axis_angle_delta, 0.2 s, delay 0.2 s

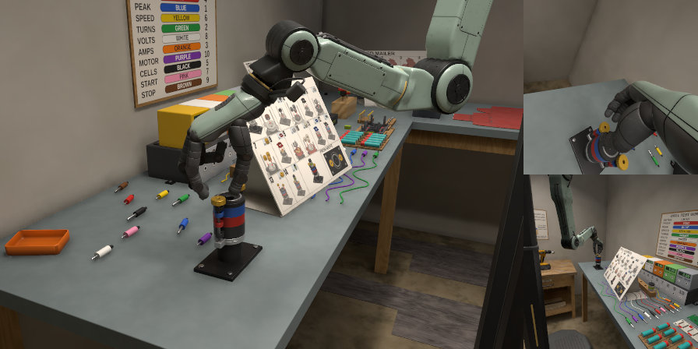R 491 337 164, 0 0 -100, 92 40 0, 33, tips 19 30 149, 31 82 150, 8 82 150, -13 49 79. Base. Camera 226 1009 443, 26 -91 -34, -96 -28 1

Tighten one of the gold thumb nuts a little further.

position: 0.1 0.1 -1.6; rotation: 0.77 -0.19 -0.61 0.1; gripper: 3.3; thumb: 0.0 0.1 -0.1; index: 0.1 0.1 0.0; middle: 0.1 0.1 0.0; ring: 0.0 0.0 0.0
